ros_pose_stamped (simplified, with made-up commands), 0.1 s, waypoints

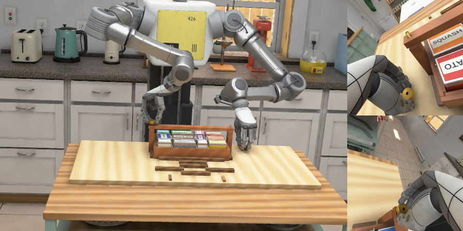R 535 -176 142, 0 0 -100, -67 -74 1, 17, tips 16 34 134, 26 67 135, 7 67 136, -11 47 60. L 526 185 34, 0 0 -100, -98 -22 0, 22, tips 15 -31 134, 26 -70 136, 7 -69 136, -11 -44 71. Base. Camera 2474 -485 715, -94 19 -27, 18 98 5
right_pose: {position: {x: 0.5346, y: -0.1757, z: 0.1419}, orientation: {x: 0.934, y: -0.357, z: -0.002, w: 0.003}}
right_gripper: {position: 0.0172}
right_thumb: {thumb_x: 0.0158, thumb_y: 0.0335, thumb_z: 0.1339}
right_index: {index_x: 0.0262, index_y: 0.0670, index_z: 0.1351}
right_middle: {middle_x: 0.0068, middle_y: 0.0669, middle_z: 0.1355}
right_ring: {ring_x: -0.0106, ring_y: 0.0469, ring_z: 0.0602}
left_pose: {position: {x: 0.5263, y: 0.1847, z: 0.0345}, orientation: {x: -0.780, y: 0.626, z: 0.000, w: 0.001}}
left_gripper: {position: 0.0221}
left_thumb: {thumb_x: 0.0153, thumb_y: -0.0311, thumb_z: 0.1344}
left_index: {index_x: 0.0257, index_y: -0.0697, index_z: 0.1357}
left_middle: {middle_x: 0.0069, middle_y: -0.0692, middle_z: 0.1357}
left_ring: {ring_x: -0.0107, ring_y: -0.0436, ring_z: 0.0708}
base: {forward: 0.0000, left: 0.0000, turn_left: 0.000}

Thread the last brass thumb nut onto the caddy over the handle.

right_pose: {position: {x: 0.5353, y: -0.1753, z: 0.1428}, orientation: {x: 0.931, y: -0.364, z: -0.004, w: 0.001}}
right_gripper: {position: 0.0030}
right_thumb: {thumb_x: 0.0147, thumb_y: 0.0511, thumb_z: 0.1282}
right_index: {index_x: 0.0247, index_y: 0.0591, index_z: 0.1322}
right_middle: {middle_x: 0.0068, middle_y: 0.0577, middle_z: 0.1314}
left_pose: {position: {x: 0.5264, y: 0.1845, z: 0.0348}, orientation: {x: -0.777, y: 0.630, z: 0.000, w: 0.001}}
left_gripper: {position: 0.0170}
left_thumb: {thumb_x: 0.0153, thumb_y: -0.0327, thumb_z: 0.1340}
left_index: {index_x: 0.0257, index_y: -0.0660, index_z: 0.1356}
left_middle: {middle_x: 0.0066, middle_y: -0.0656, middle_z: 0.1357}
left_ring: {ring_x: -0.0103, ring_y: -0.0432, ring_z: 0.0709}
base: {forward: -0.0001, left: 0.0000, turn_left: 0.000}
